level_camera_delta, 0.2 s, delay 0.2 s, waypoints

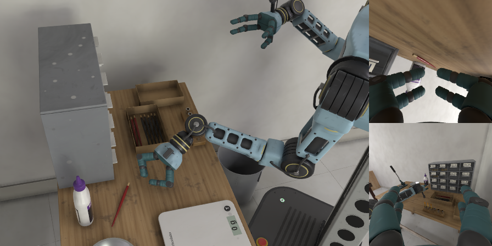R 250 666 1135, -75 7 -66, -66 10 75, 112, tips 19 -66 131, 19 66 131, -19 66 131, -19 -66 131. L -60 918 711, -65 51 -57, 75 31 -58, 18, tips 19 17 109, 19 -17 109, -19 -17 109, -19 16 108. Camera 957, 4 69 72, 100 -6 0

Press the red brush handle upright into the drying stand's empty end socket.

R500500500500500500500 L464522454537470457499t500499500i500500500m500501500r500499500
